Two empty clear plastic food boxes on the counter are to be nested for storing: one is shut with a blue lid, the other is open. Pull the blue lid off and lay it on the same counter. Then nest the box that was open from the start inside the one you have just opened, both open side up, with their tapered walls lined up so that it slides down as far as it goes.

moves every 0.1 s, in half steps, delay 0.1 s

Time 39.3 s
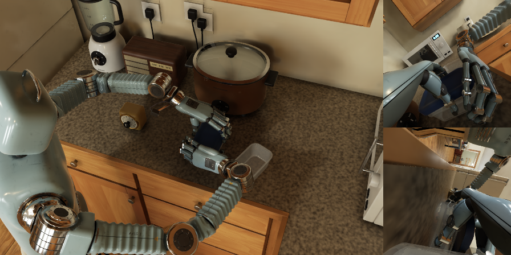C549 R494780461523546586403501525108t516525627i525653628m507653628r488654622l473652606e475747360 L499768467509599487408513537100t516466628i524350626m506350627r489348622l472358605e390740510

R496494485l499499501
R487486468l499499501
R477476454l499500500
R470462446l500503498
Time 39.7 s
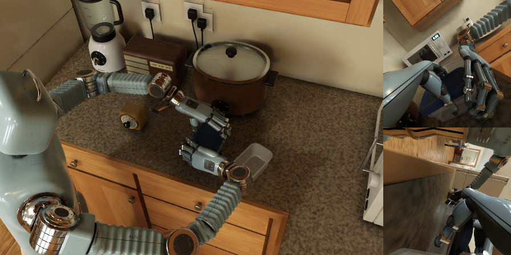C549 R493779458523547585404500526108t516525627i525653628m507653628r488654622l473651607e475748355 L498768467509599487408513537100t516467628i525351626m506350627r489349622l472359606e390740510

R470450436l500504497
R481442431 L498492501
R497434428 L498478501
R514430430 L479474508502500501500
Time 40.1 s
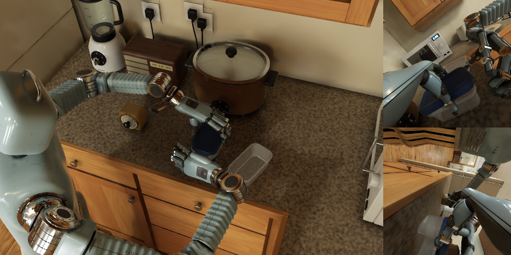C549 R488769444524547585404500527108t516525627i525653628m507653628r488654622l473654605e474746337 L498767467509599487408513538100t516467628i525351626m506350627r489349622l472359606e390739510

R525434433 L448480521504500505500
R524444446 L423490530503500510500
R517460462 L414498534503500510500
R511476480 L414504534503500510500t499486501i500522503m500515501r500504501
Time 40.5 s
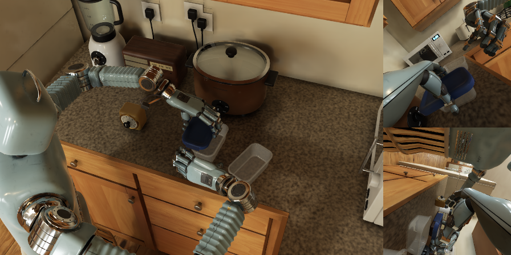C549 R492755429523547585404500526108t516525627i525653628m507653628r488654622l473654605e474738327 L488763471505599489408509538100t516467628i525351626m506350627r489349622l472359606e381734514

R506490492 L414510534503500510500e419456514
L426528531503500510500
L446552521502502508500
L466566513502502506500
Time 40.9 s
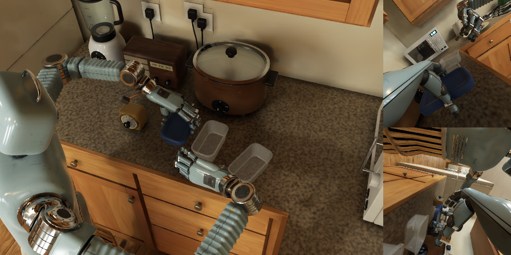C549 R493752427523547585403500526108t516525627i525653628m507653628r488654622l473654605e474737325 L468768479499600491407502538100t516467628i525351626m506350627r489349622l472359606e361727517

R500500500 L480566510
L489554505
L494538502
L498522499
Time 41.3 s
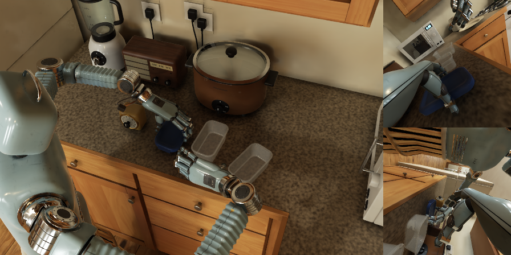C549 R493752427523547585403500526108t516525627i525653628m507653628r488654622l473654605e474737325 L464781481497600492408500538100t516467628i525351626m506350627r489349622l472359606e359731516

hold
L500500500
hold
hold
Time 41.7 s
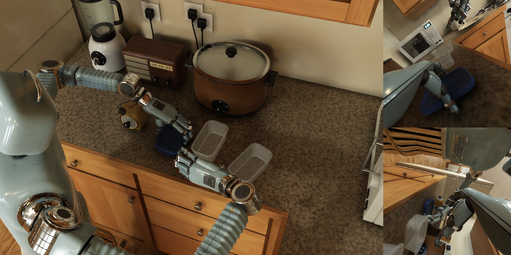C549 R493752427523547585403500526108t516525627i525653628m507653628r488654622l473654605e474737325 L464783481497600492408500538100t516467628i525351626m506350627r489349622l472359606e359732516

L500502500t500493502i500511502m500508501r500502501
L500506500t501500500i500500501m500500501r500500501
L500502500t500501501i500498500m500498500r500498500l500498500
L500496500t500504499i500495500m500495500r500495500l500497500
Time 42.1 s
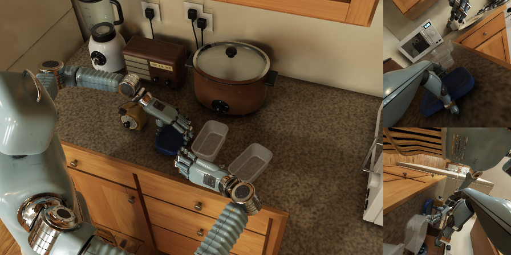C549 R493752427523547585403500526108t516525627i525653628m507653628r488654622l473654605e474737325 L464783481497600492408500538104t517469628i525349626m506348627r489348623l472358606e359732516

L500492500t499508498i500496500m500495500l500490500
L499488498m500497500l500489499
L499480498t500504498i500500501m500501500r500502500l500491498
L500466500l501501501
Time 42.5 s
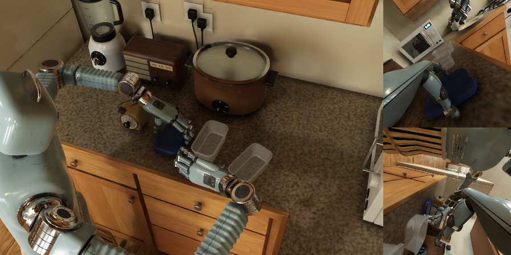C549 R493752427523547585403500526108t516525627i525653628m507653628r488654622l473654605e474737325 L464781481497600492408500538108t516474627i525345626m506344627r489344623l472346604e359732516

L500440500t500501500i500502501l500499500
L499418498
L507408494l499496497
L520410488500502500500
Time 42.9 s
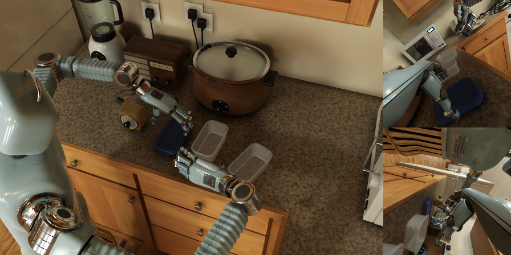C549 R493752427523547585403500526108t516525627i525653628m507653628r488654622l473654605e474737325 L465764480497600492408500538108t516475627i525347627m506346627r489346623l473346605e360723518

L545434475499508498500
L568462460499512496500
L582484450499514496500
L585496447498514494500
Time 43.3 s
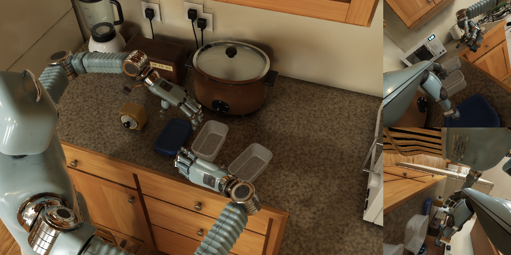C549 R493752427523547585403500526108t516525627i525653628m507653628r488654622l473654605e474737325 L476754474498600492410501544108t516475627i525347627m506346627r489346623l472345604e371724518

L586500449498514494500
L586502449498514494500
L588502449498514494500
L586502449498514494500
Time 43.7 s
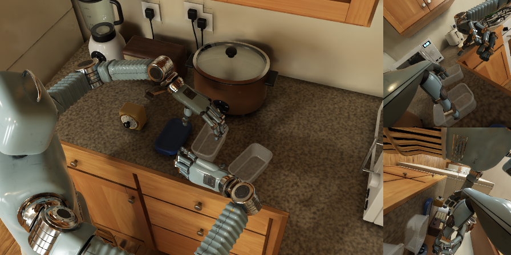C549 R493752427523547585403500526108t516525627i525653628m507653628r488654622l473654605e474737325 L495754462499600491416504554108t516475627i525347627m506346627r489346623l472345604e394730512

L586504449498514494500
L586504451496514493500
L586504451496514493500
L584508452498512494500
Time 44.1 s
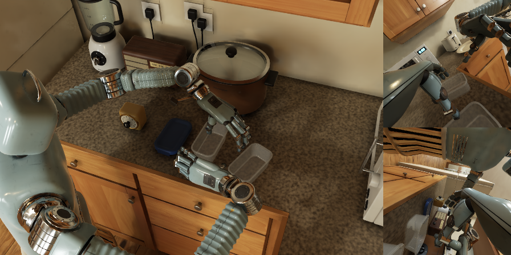C549 R493752427523547585403500526108t516525627i525653628m507653628r488654622l473654605e474737325 L517755450501599488424509565108t516475627i525347627m506346627r489346623l472345604e420732497

L575522456498510494500
L565536465498508494500
L546536477499506496500
L527528486501504496500
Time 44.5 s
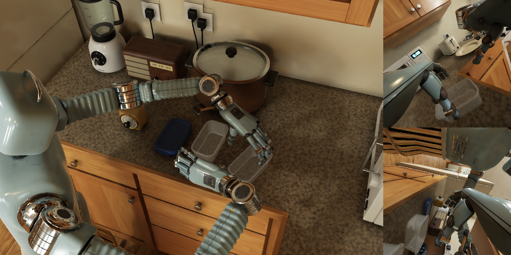C549 R493752427523547585403500526108t516525627i525653628m507653628r488654622l473654605e474737325 L530760442502599486429511570108t516475627i525347627m506346627r489346623l472345604e431731485

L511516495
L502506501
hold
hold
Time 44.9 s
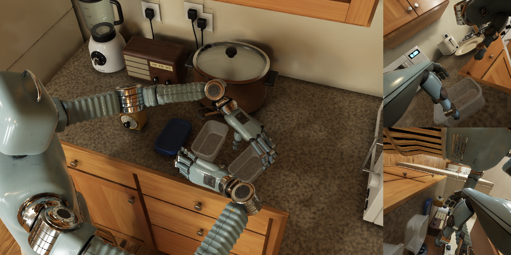C549 R493752427523547585403500526108t516525627i525653628m507653628r488654622l473654605e474737325 L532763441504599487430512571108t516475627i525347627m506346627r489346623l472345604e434731480

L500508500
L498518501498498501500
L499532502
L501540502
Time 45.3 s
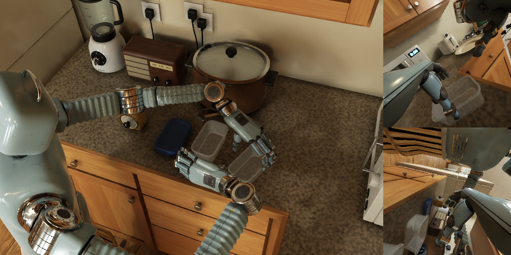C549 R493752427523547585403500526108t516525627i525653628m507653628r488654622l473654605e474737325 L532767441504599486430512570108t516475627i525347627m506346627r489346623l472345604e433733480

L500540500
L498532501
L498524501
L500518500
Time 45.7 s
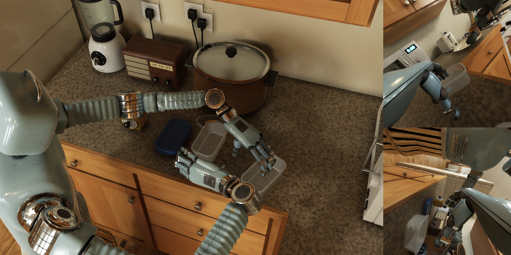C549 R493752427523547585403500526108t516525627i525653628m507653628r488654622l473654605e474737325 L532774441504599486430512570108t516475627i525347627m506346627r489346623l472345604e433737478

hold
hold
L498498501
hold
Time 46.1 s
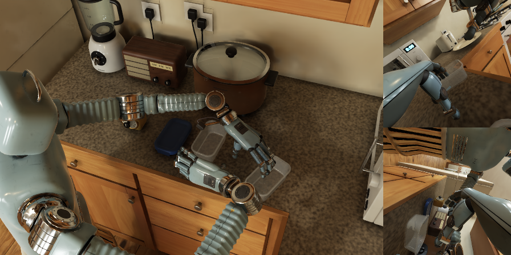C549 R493752427523547585403500526108t516525627i525653628m507653628r488654622l473654605e474737325 L533775441504599486430512570108t516475627i525347627m506346627r489346623l472345604e433737478

hold
L500490500
L500478500e501484510
L500460500
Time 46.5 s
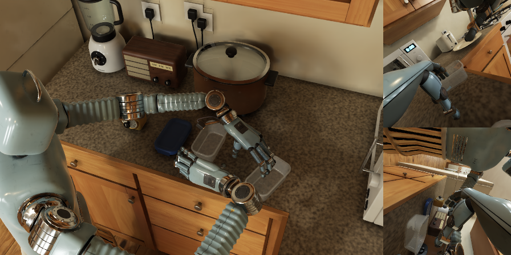C549 R493752427523547585403500526108t516525627i525653628m507653628r488654622l473654605e474737325 L533774441504599486430512570108t516475627i525347627m506346627r489346623l472345604e433737478

L498450501
L498456501
L498472499
L499486498
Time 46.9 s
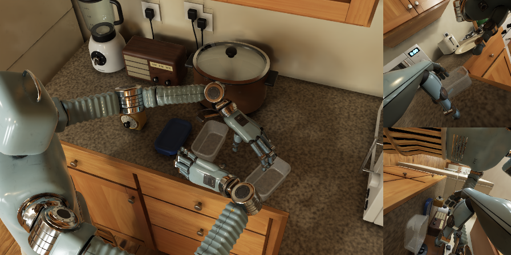C549 R493752427523547585403500526108t516525627i525653628m507653628r488654622l473654605e474737325 L532764441504599486430512570108t516475627i525347627m506346627r489346623l472345604e433732481

hold
hold
L509500489503500497500
L520500476509500493500
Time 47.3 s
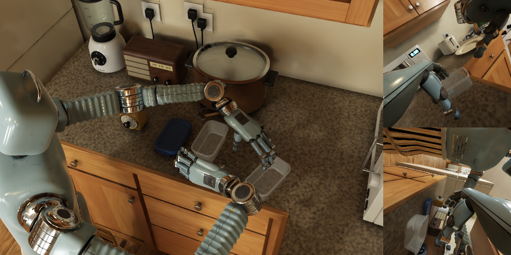C549 R493752427523547585403500526108t516525627i525653628m507653628r488654622l473654605e474737325 L533764441504599486430512570108t516475627i525347627m506346627r489346623l472345604e434732481

L536500459513500488500
L548502447516500483500
L546512448514500484500
L536526459513500486500
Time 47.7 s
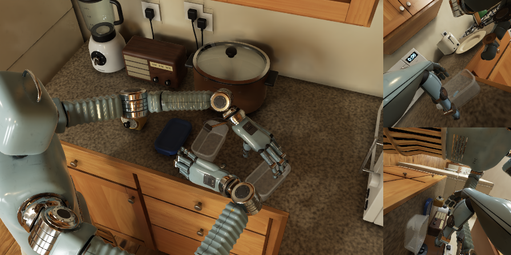C549 R493752427523547585403500526108t516525627i525653628m507653628r488654622l473654605e474737325 L542765432513599496431512571108t516475627i525347627m506346627r489346623l472345604e438730473

L521538478508500492500
L506544492
L500538500
L498528501
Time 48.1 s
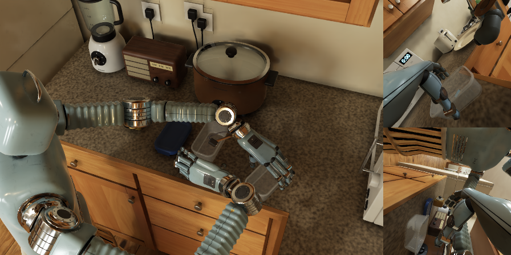C549 R493752427523547585403500526108t516525627i525653628m507653628r488654622l473654605e474737325 L546774428518598501432512572108t516475627i525347627m506346627r489346623l472345604e441732465

L500512500
L500504500
hold
hold
Lt500495500i500506500m500507501r500505500l500503502
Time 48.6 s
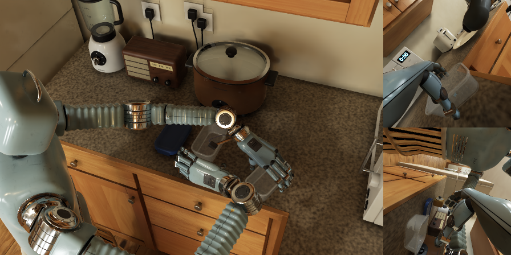C549 R493752427523547585403500526108t516525627i525653628m507653628r488654622l473654605e474737325 L546776427518598501432512572108t516475627i525347627m506346627r489346623l472345604e441733464

Lt500493502i500512500m500513500r500512500l500510502
Lt500490501i500512500m500512500r500512500l500511502
Lt500488500i500511500m500511500r500511500l500511500
Lt500490499i500505500m500505500r500505500l500504499
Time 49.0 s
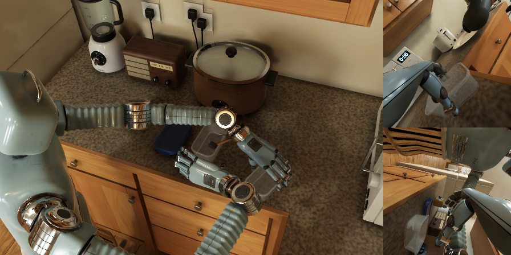C549 R493752427523547585403500526108t516525627i525653628m507653628r488654622l473654605e474737325 L546776427518598501432512572088t516465628i525360627m506360627r489359623l473358607e441733464

L498498501t500497501i499500500m501500500r500504500l500503499
Lt500501500i500501501m500499500r500501500l500503500
Lt500493501i500508501m500502500r500502501
Lt500490502i500511502m500504501
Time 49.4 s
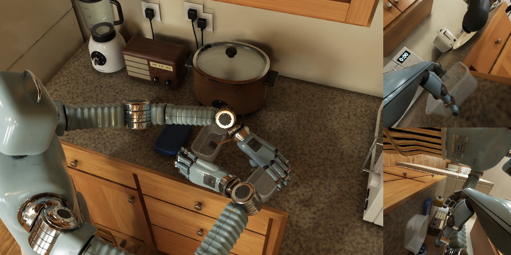C549 R493752427523547585403500526108t516525627i525653628m507653628r488654622l473654605e474737325 L546776428518598501432512572092t516467628i525358627m506360627r489357622l473362606e441733464

hold
Lr500502501
Lm500504500
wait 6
L500482500
L500462500
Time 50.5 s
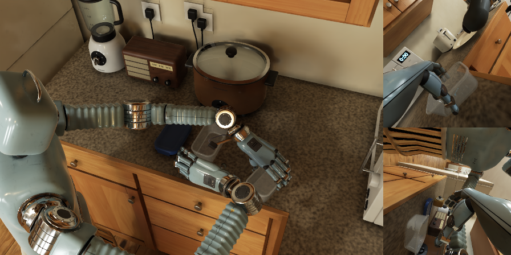C549 R493752427523547585403500526108t516525627i525653628m507653628r488654622l473654605e474737325 L546776428518598501432512572089t516465629i525359627m506361627r489356623l473363607e441733465

L498436501
L495416504
L483416515500498500500e489466544
L468430527500494500500
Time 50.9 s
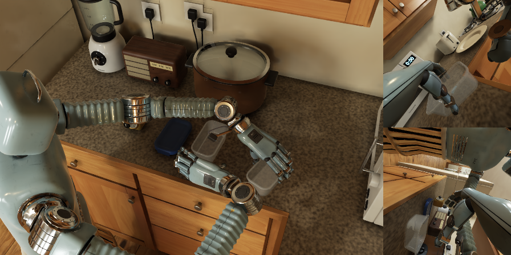C549 R493752427523547585403500526108t516525627i525653628m507653628r488654622l473654605e474737325 L546763428518598501432512572089t516465629i525359627m506361627r489356623l473363607e441728468

L445462548500490500500
L426488564498486501500
L420500570498486501500
L420502570500486500500
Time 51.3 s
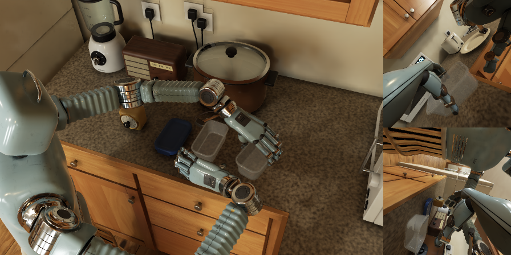C549 R493752427523547585403500526108t516525627i525653628m507653628r488654622l473654605e474737325 L532753440518598503425512565089t516465629i525359627m506361627r489356623l473363607e427729491

L419502568500486500500
L421500568499486502500e415500567
L425502566499486502500
L430506563499488502500
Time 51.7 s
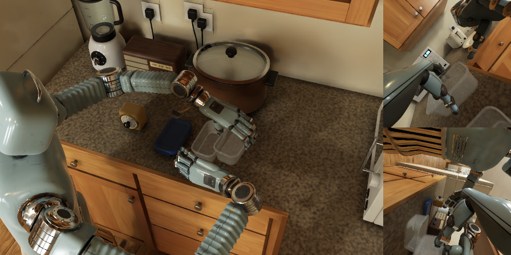C549 R493752427523547585403500526108t516525627i525653628m507653628r488654622l473654605e474737325 L515753455519598505418513556089t516465629i525359627m506361627r489356623l473363607e408730506

L438512554501490502500
L448514545501492502500
L460512536501492502500
L470510527501494502500
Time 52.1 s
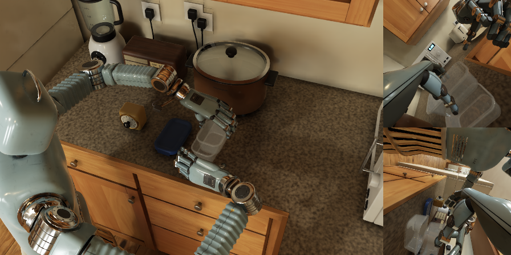C549 R493752427523547585403500526108t516525627i525653628m507653628r488654622l473654605e474737325 L503756465518598506415512550089t516465629i525359627m506361627r489356623l473363607e397730511

L485506514
hold
L500500500
hold
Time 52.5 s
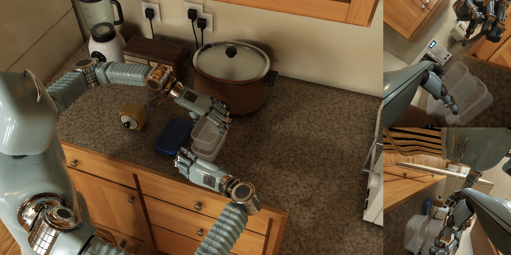C549 R493752427523547585403500526108t516525627i525653628m507653628r488654622l473654605e474737325 L499757469517598507413512548089t516465629i525359627m506361627r489356623l473363607e392730513

hold
L499502502502504499500t499492501r501502500
L497508503504508499500
L499514502504506499500
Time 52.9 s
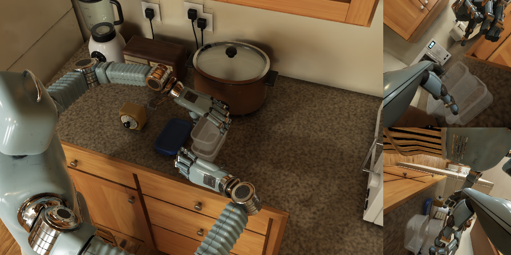C549 R493752427523547585403500526108t516525627i525653628m507653628r488654622l473654605e474737325 L499758469517598508415511551089t516465629i525359627m507361627r489356622l473363607e392730513

L498518501
L500518500
L500516500
L498516501
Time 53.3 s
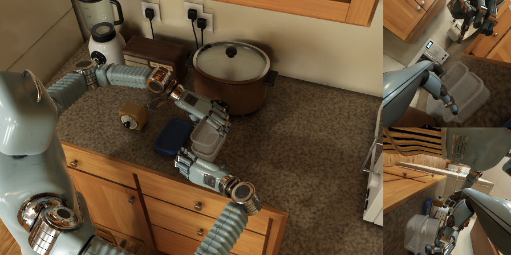C549 R493752427523547585403500526108t516525627i525653628m507653628r488654622l473654605e474737325 L499762470518598508415511552089t516465629i525359627m507360627r489356622l473363607e391732513

L498518501
L499518498
L499516498
L500514500
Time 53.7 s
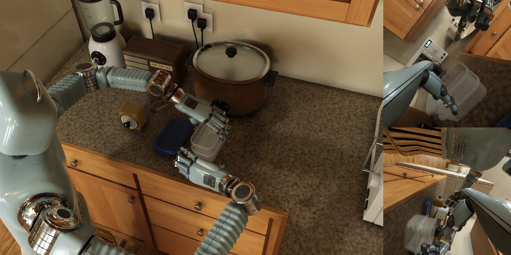C549 R493752427523547585403500526108t516525627i525653628m507653628r488654622l473654605e474737325 L499766469518598508415511552089t516465629i525359627m507360627r489356622l473363607e391734512

L500512500
L500508500
L498508501
hold
hold
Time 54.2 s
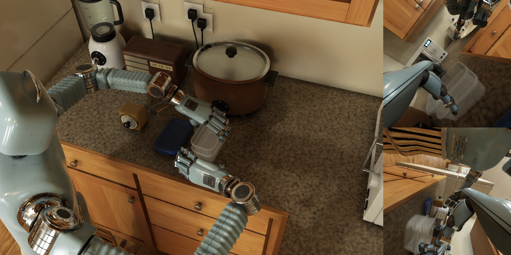C549 R493752427523547585403500526108t516525627i525653628m507653628r488654622l473654605e474737325 L499767470518598508415512552089t515465629i525359627m507360627r489356622l473363607e391735512

L500504500t500496500i500505501m500502500r500501500
L500502500t501500500i500500501m500500501r500501500
L498500501t500501500i500498500m500498500r500498500l500498500
L498496501t500503499i500496500m500496500r500496500l500496500
L500494500t500509498i500490500m500488499r500494500l500489500
